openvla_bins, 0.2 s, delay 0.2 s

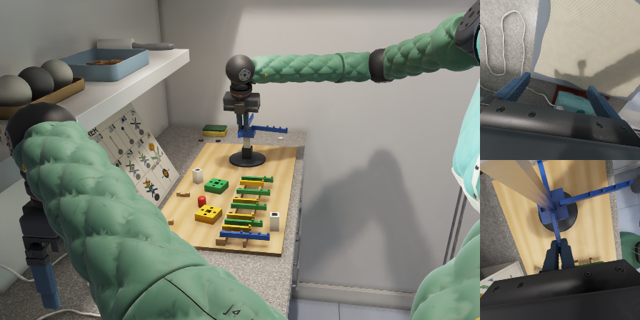R 11 -108 1454, 5 79 61, 98 8 -18, 7. L -243 162 641, 2 92 40, -14 39 -91, 110. Base. Camera 642, -2 -92 -40

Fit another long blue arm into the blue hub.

128 132 130 128 128 128 0 128 128 128 128 128 128 255 128 128 128
